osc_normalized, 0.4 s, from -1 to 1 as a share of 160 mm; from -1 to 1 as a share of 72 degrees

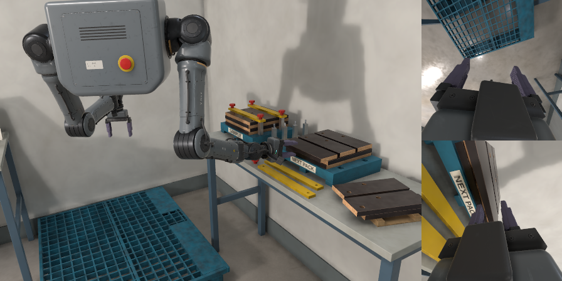R 268 -608 975, 49 -86 -16, 8 -13 99, 40. L 525 213 977, 0 0 -100, 0 -100 0, 94. Base. Camera -1071 -361 1501, 94 7 -34, 6 -100 -5

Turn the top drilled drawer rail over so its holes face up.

[0.049, -0.083, -0.113, -0.091, -0.058, 0.001, 0.14, 0.000, 0.000, 0.000, 0.000, 0.000, 0.000, -1.00, 0.000, 0.000, 0.000]
